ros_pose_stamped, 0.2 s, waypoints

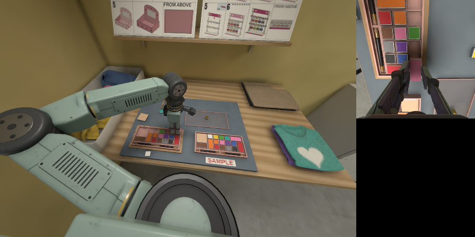R 574 65 866, 0 -1 -100, 100 0 0, 23. Base. Camera 233 10 1344, 64 8 -76, 13 -99 0
pose: {position: {x: 0.5737, y: 0.0653, z: 0.8664}, orientation: {x: 0.707, y: 0.708, z: -0.004, w: 0.005}}
gripper: {position: 0.0235}
base: {forward: 0.0000, left: 0.0000, turn_left: 0.000}

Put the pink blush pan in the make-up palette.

pose: {position: {x: 0.5712, y: 0.0688, z: 0.8599}, orientation: {x: 0.707, y: 0.707, z: -0.004, w: 0.003}}
gripper: {position: 0.0000}
base: {forward: -0.0002, left: 0.0002, turn_left: 0.000}
